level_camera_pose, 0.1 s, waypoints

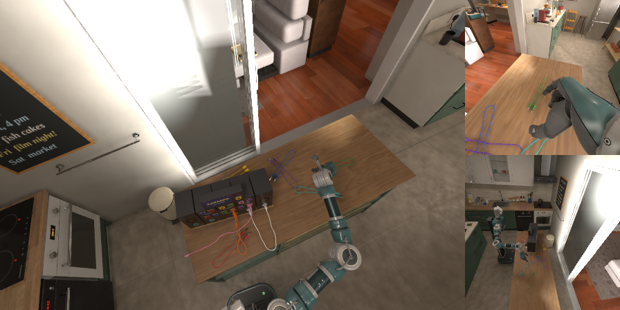R 335 1093 561, -21 85 49, 93 1 37, 49, tips 15 3 124, 15 91 125, 7 44 74, -10 40 66, -21 39 60. Base. Camera 2213, -12 84 53, 99 14 0
R584773390479585549593501537049t500500500i500500500m500500500r500500500l500500500 B500500500

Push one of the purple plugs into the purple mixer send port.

R584773390479585548592501538049m500500499r500500499 B521441517
